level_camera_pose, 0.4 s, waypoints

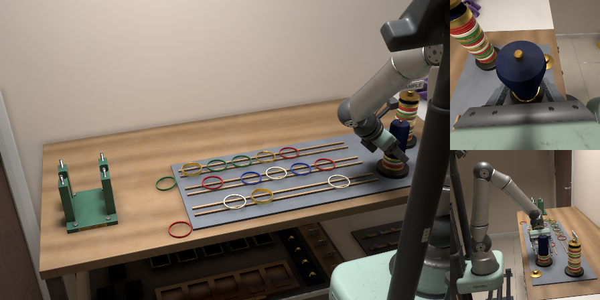R 461 784 1220, 66 70 26, 36 0 -93, 72. Camera 856, -1 53 85, 100 2 0
R615696555566570526536500407072

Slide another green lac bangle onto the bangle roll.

R612696554566570526536500407072
